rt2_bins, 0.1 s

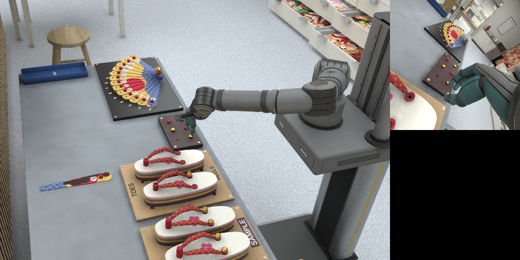R 491 -82 109, 0 -2 -100, -12 -99 2, 19, tips 13 24 105, 20 55 106, 5 55 105. Base. Camera 884 1031 984, -28 -75 -60, -95 31 5

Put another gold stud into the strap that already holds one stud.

0 123 113 121 128 128 135 196 128 128 128 128 128 128 128 128 128 128 128 128
